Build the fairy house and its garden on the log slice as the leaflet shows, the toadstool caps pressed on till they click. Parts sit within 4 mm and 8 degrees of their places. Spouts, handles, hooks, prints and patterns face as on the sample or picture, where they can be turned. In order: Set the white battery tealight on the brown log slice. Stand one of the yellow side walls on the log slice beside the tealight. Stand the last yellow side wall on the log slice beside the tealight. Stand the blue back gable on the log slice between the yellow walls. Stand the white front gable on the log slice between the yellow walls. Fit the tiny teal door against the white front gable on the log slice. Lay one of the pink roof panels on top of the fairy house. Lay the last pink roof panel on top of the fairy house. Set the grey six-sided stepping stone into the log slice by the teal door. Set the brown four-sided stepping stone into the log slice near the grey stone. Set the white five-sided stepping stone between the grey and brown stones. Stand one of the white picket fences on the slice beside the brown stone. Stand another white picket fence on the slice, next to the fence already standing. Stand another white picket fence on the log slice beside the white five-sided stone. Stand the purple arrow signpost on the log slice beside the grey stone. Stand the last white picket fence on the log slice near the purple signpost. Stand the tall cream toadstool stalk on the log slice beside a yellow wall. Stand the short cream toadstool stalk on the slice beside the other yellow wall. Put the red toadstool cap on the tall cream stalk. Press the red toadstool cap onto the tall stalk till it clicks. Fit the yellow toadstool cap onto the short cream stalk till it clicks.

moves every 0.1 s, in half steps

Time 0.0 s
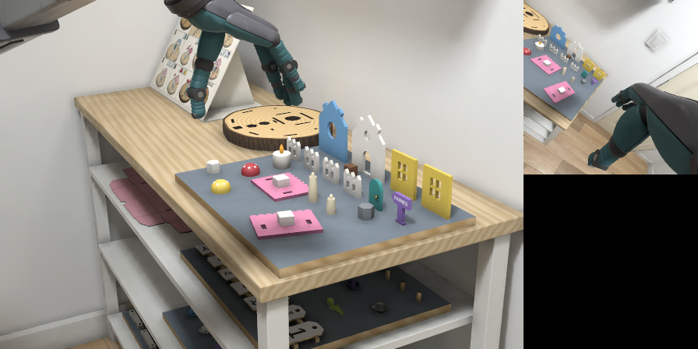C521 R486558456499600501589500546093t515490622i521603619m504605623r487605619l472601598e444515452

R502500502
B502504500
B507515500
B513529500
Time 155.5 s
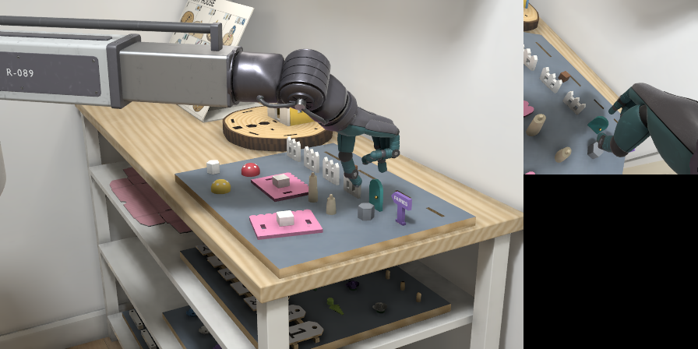C521 R534607521515598509578482560022t515519622i515576623m507536587r492532578l482532570e483561503

R496502499501468484500
R496502499501468482500
R496502499499468482500
R495502497499470482500
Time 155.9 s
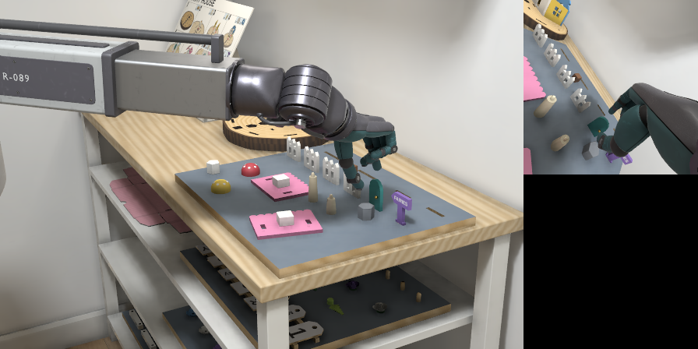C521 R534607521526596514558473577022t515519622i515576623m507536587r492532578l482532570e483564498

R495504497497470482500
R496504499497470482500
R496504499497470482500
R496504499495470483500
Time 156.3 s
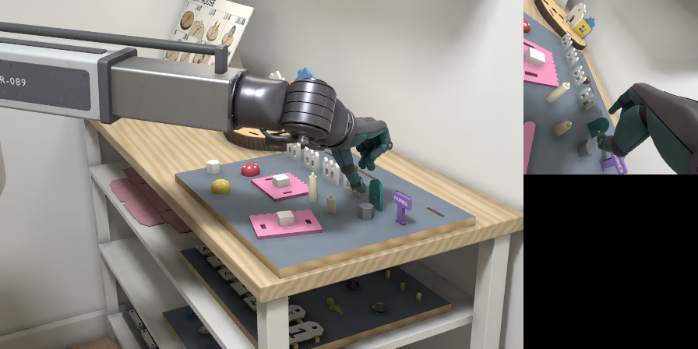C521 R533608520536591519535468588022t515519622i515576623m507536587r492532578l482532570e484567493

R498502498492470481500
R498502498492470479500
R496504499492472481500
R496504501492472481500
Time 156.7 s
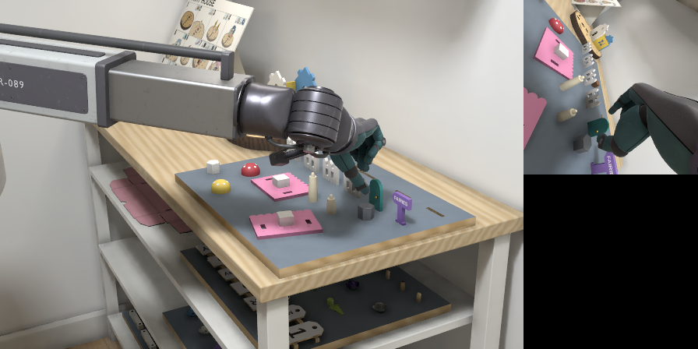C521 R532608520545586523509470595022t515519622i515576623m507536587r492532578l482532570e486569490

R496502501492472479500
R496504499490474479500
R496504499490474479500
R498504498490474478500
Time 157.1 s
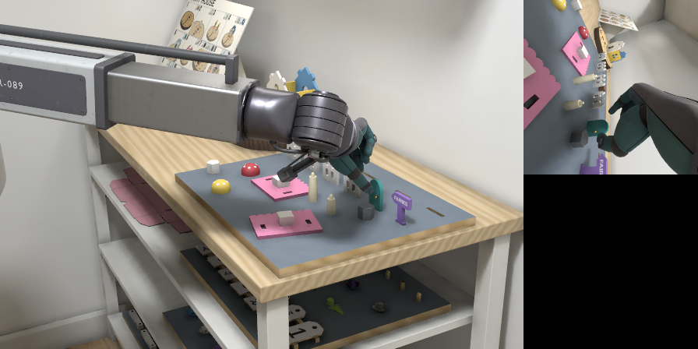C521 R531609520554579528484477596022t515519622i515576623m507536587r492532578l482532570e488570488

R498504498488476478500
R496504499486476478500
R496504499486476478500
R498506500488478478500
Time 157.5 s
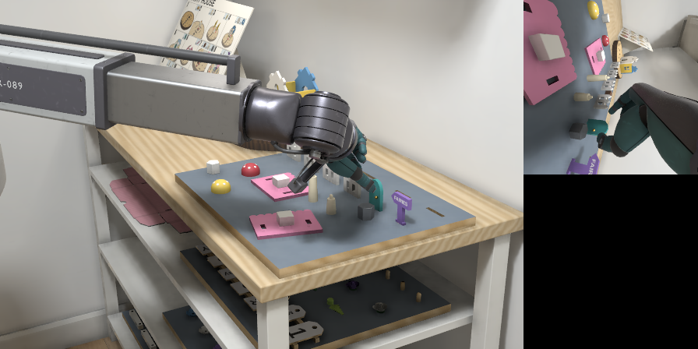C521 R530609519561573530466490594022t515519622i515576623m507536587r492532578l482532570e488570487

R503512504488482482500
R507514505490486488500
R511514506
R513514506
